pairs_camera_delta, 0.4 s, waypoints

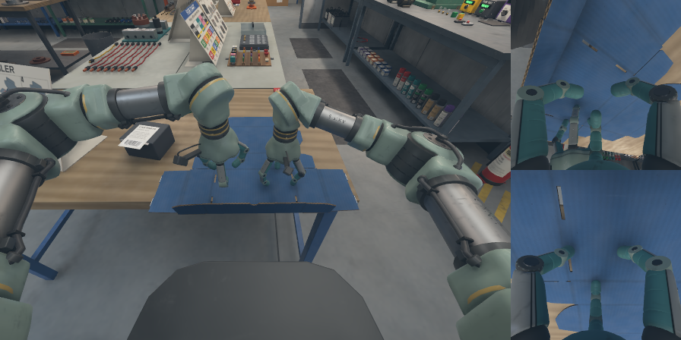R 72 19 638, -1 70 72, -88 -34 32, 72, tips 0 -44 147, 37 23 147, -38 22 147. L -80 6 556, 2 59 81, -91 -32 25, 44, tips 0 32 133, 23 -14 132, -27 -16 133. Base. Head 0 46. Camera 490, 0 -69 -72

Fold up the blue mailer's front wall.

R: position x=+1 y=+11 z=+10 rotation rx=+0.4 ry=+0.2 rz=-0.4 grip=+7 thumb thumb_x=+0 thumb_y=-1 thumb_z=+0 index index_x=+6 index_y=+2 index_z=+1 middle middle_x=-2 middle_y=+3 middle_z=+1 | L: position x=-89 y=-33 z=+59 rotation rx=-9.2 ry=-5.9 rz=-20.1 grip=+2 thumb thumb_x=+0 thumb_y=+0 thumb_z=-1 index index_x=+4 index_y=-2 index_z=+1 middle middle_x=+0 middle_y=+0 middle_z=-1 | base forward=+0 left=+0 turn_left=+0.0 | head pan=-0.2 tilt=+0.0
